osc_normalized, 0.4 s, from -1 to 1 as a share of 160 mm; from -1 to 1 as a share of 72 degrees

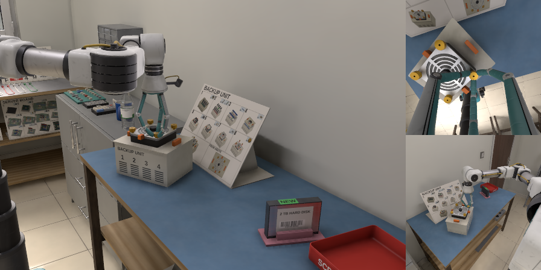R 516 -210 999, 0 0 -100, -73 -68 0, 15, tips 0 -14 198, 13 7 199, -11 7 198. Base. Camera -35 -1371 1463, 50 79 -35, 85 -53 1

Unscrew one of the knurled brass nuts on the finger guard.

[-0.001, 0.005, 0.003, 0.002, 0.001, -0.418, 0.78, 0.000, -0.095, 0.028, 0.120, 0.083, 0.048, -0.119, 0.043, 0.045, 0.000, 0.000, 0.000]
